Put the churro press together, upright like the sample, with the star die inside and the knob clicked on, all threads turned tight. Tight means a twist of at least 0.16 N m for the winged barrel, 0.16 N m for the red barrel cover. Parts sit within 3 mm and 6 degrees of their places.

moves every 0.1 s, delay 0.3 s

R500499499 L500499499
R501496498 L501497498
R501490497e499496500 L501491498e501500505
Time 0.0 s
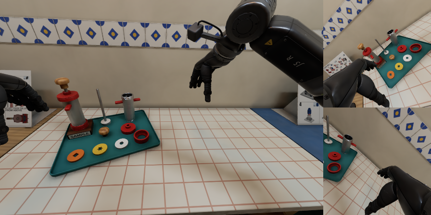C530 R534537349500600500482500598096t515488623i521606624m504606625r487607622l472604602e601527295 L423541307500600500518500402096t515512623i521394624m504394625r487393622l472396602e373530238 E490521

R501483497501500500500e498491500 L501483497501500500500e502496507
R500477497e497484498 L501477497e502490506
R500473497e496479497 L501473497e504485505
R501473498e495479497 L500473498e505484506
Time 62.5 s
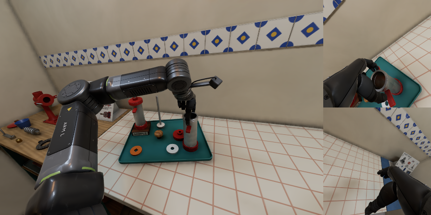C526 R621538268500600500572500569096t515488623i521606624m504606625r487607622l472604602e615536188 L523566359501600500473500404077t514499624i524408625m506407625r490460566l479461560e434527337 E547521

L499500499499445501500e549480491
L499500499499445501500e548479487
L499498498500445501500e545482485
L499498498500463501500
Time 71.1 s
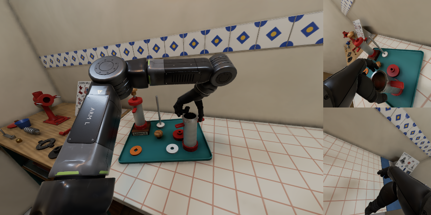C526 R621538268500600500572500569096t515488623i521606624m504606625r487607622l472604602e615536188 L522566359500600500578500437077t515499624i524408625m506407625r490460566l478461560e464514334 E547521

Lt500495500i500505500m500505500
Lt500500501i500505500m500505500
Lt500501500i500501500m500505500
Lm500505500
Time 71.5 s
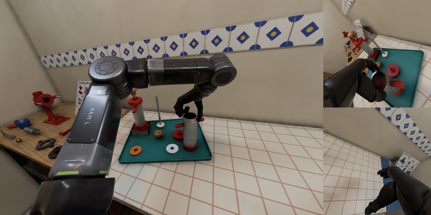C526 R621538268500600500572500569096t515488623i521606624m504606625r487607622l472604602e615536188 L522566359500600500578500437065t515493624i524414625m506413625r490460566l478461560e464514334 E547521

Lt500493500i499503500m500502500
Lt501476498i499511499m500509498r500500497l501499498
Lt502461493i498519498m500516496
Lt503458490i498521496m500519494r500500497l501500497
L499502499500504500500t503457489i498523496m500522494r500500497l501500497
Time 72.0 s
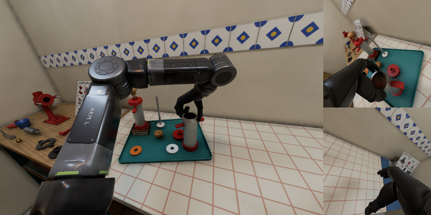C526 R621538268500600500572500569096t515488623i521606624m504606625r487607622l472604602e615536188 L522566359500600500578500437062t515494624i524417625m506418625r490460566l478461560e464514334 E547521

L499506499500510500500r500500497
L499507500499521500500r500500497l500500498
L500507500499535501500r500500497l500500498e474504503
L500507500499544501500e465508504
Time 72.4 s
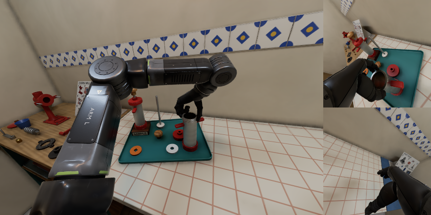C526 R621538268500600500572500569096t515488623i521606624m504606625r487607622l472604602e615536188 L522566359500600500577500437057t515490624i524419625m506419625r490460563l479461557e463514335 E547521

L500507500500548500500r500499497l500499498e459514505
L500507499500549500500e456519505
L499507499500548500500e458524504
L499507499499548501500t505458489r500499498l500499499e459527503
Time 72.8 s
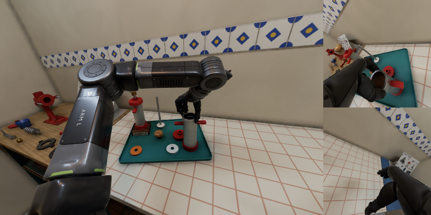C526 R621538268500600500572500569096t515488623i521606624m504606625r487607622l472604602e615536189 L523567360500600500543500410056t515490624i524419625m506419625r490460559l479461554e454515336 E547521

L500507498499548501500e462529502
L500507498500548501500e467529501
L499508498500549500500r499498499l500499499e472529500
L499508498500542500500e481523500
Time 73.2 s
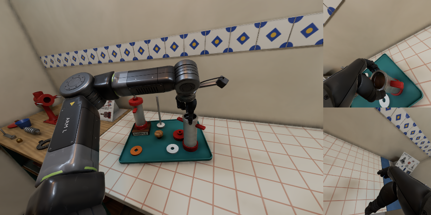C526 R621538268500600500572500569096t515488623i521606624m504606625r487607622l472604602e615536189 L523567360501600500476500403056t514490624i524419625m506419625r490459557l478459552e437524337 E547521

L499509498499531500500e488516500
L499510498499526501500
L499510498499530501500
L499510498500535501500
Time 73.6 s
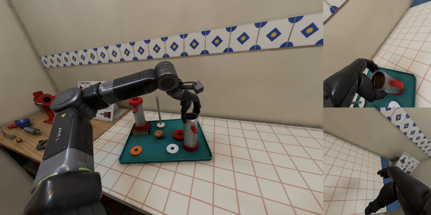C526 R621538268500600500572500569096t515488623i521606624m504606625r487607622l472604602e615536188 L523567360501600500427501432056t514490624i524419625m506419625r490457556l478458551e427533337 E547521

L499510498500538501500
L498510498499538501500
L499510498499538501500e514501506
L498510498499538501500
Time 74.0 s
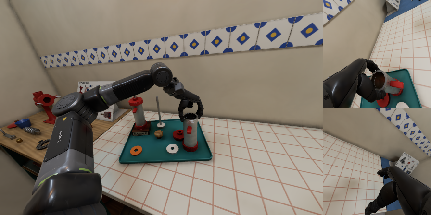C526 R621538268500600500572500569096t515488623i521606624m504606625r487607622l472604602e615536189 L523567359501600500405501467056t514490624i524419625m506419625r490457556l478458551e426537338 E547521

L498510499500539501500
L498510500500539501500
L498510501500539501500
L498510501499538501500e533497507
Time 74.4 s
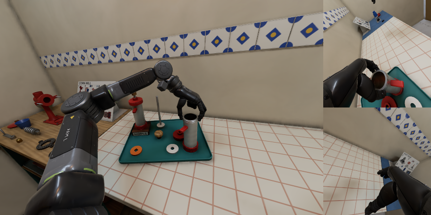C526 R621538268500600500572500569096t515488623i521606624m504606625r487607622l472604602e615536189 L523567359501600500404501526056t517490624i524419625m506419625r490457556l478458551e431537340 E547521

L498510501500538501500
L498510501500533501500
L499510501500524501500
L499510501500516501500
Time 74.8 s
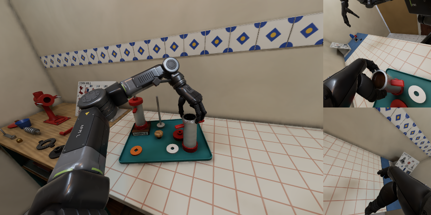C526 R621538268500600500572500569096t515488623i521606624m504606625r487607622l472604602e615536189 L523567359501600500431501572056t518490624i524419625m506420625r490457556l478458551e443536343 E547521

L498510501500514501500
L499500501500497500500
hold
hold
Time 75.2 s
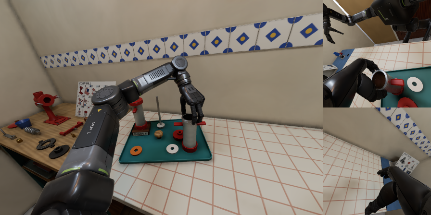C526 R621538268500600500572500569096t515488623i521606624m504606625r487607622l472604602e615536189 L523567359501600500460500592056t519491624i524419625m506420625r490457556l478458551e453536345 E547521

hold
L499501499
L500499499
hold
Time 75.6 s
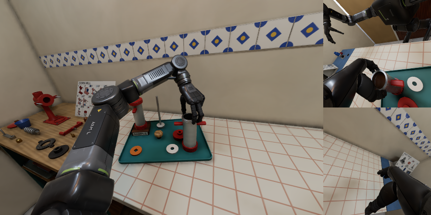C526 R621538268500600500572500569096t515488623i521606624m504606625r487607622l472604602e615536188 L523567358501600500458500591056t518490624i524419625m506419625r490457556l478458551e452536344 E547521

L499499499t503457489
hold
Lt502467493i498517497m499516496
Lt500488499i499506499m500506499
Lt500501500i500499500m500499500
Lt500501500i500499500
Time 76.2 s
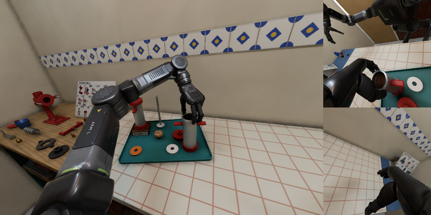C526 R621538268500600500572500569096t515488623i521606624m504606625r487607622l472604602e615536188 L523567358501600500458500591056t518491624i524419625m506420625r490457556l478458551e452536344 E547521

Lt500501500i500498500m500498500
Lt500501500i500498500m500498500
Lt500505500i500495500m500495500r500501501l500501501
Lt499508500i500490500m501489500r500501502l500500503
Lt498506500i500492500m501491500r500502506l500501504
Lt498502500i499496500m500495500r500501504l501502506
L500498499r500501506
L499491499r500501505l501501502
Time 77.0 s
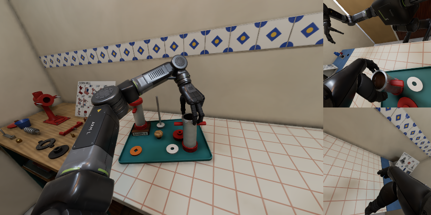C526 R621538268500600500572500569096t515488623i521606624m504606625r487607622l472604602e615536188 L523567358501600500458500591071t517497624i524411625m506412625r490458557l478458552e452536344 E547521

L498485499i500501500l500500502
L498483499t500499500
L498486498r500500501
Ll501500501
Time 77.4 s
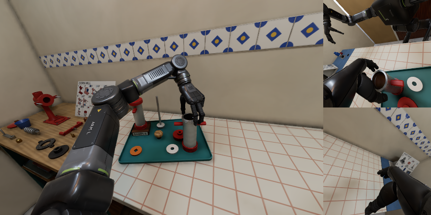C526 R621538268500600500572500569096t515488623i521606624m504606625r487607622l472604602e615536188 L523566358501600500458500591078t515500624i524407625m506407625r490459564l478460558e452536344 E547521

L500497499
Ll501501501
hold
hold
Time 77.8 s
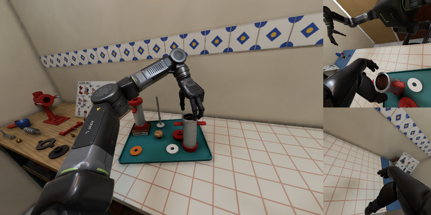C526 R621538268500600500572500569096t515488623i521606624m504606625r487607622l472604602e615536188 L522561358501600500458500591076t516499624i524408625m506407625r490460566l478460559e453534344 E547521

hold
hold
L499498498
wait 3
L498492501499494500500t499494500i500506500m500506500
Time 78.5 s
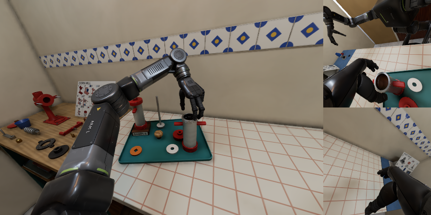C526 R621538268500600500572500569096t515488623i521606624m504606625r487607622l472604602e615536188 L522560358501600500458500591076t516499624i524408625m506407625r490460566l479461560e453534343 E547521

L495485505499487500500t499489500i500512500m500511500
L488481514499484500500t500488500i500512500m500512500
L481482523499483500500t500489500i500512500m500512500e490495497
L475486531499482499500t500490500i500512500m500512500e488495497
L471489535499481499500t500490500i500511500m500512500
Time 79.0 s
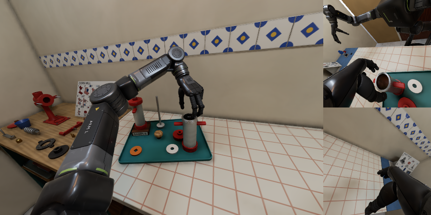C526 R621538268500600500572500569096t515488623i521606624m504606625r487607622l472604602e615536188 L522559359501600499453501588070t515496624i524411625m506410625r490460566l479461560e452533343 E547521

L470493537500481499500t500491500i500505500m500505500
L470495537500481500500t500497500i500503500m500504500
L469495537500481500500t500497500
L470495537500480499500t500495499i500504499m500504499l500500499
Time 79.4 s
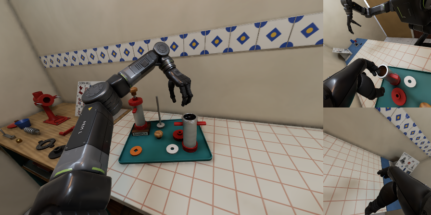C526 R621538268500600500572500569096t515488623i521606624m504606625r487607622l472604602e615536188 L514552369502600498433503574041t515482624i524427625m506426625r490460566l479461560e447532342 E547521

L471495536500481499500t500498500i500501500m500501500l500499500
L471496535500481499500
L475496530500481499500
L480496525500481499500i500499500
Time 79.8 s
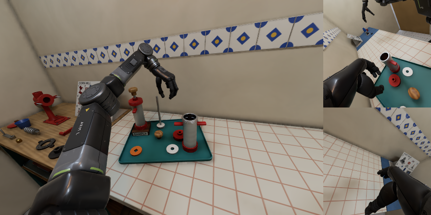C526 R621538268500600500572500569096t515488623i521606624m504606625r487607622l472604602e615536188 L500550387504600498413505549028t515475624i524432625m506432625r490460566l479461560e445532342 E547521

L487496516501482500500l500501500e491496497
L492497509501482500500
L495498504501483499500
L497498501500485498500
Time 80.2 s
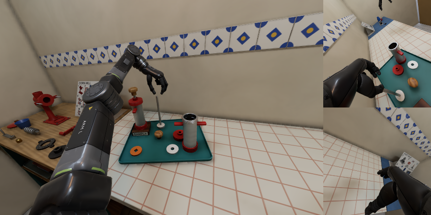C526 R621538268500600500572500569096t515488623i521606624m504606625r487607622l472604602e615536188 L490550399506600498404507527027t515475624i524432625m506432625r490460566l479460560e449531342 E547521

L499499499500489499500
L500498499501494500500
L500498499501497500500
hold
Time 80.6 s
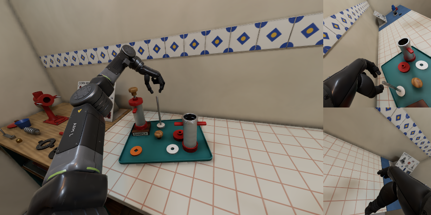C526 R621538268500600500572500569096t515488623i521606624m504606625r487607622l472604602e615536188 L487549404508600500400508500028t515475625i524432625m506432625r490460566l478461560e438532340 E547521

L500499498
hold
hold
L500506499
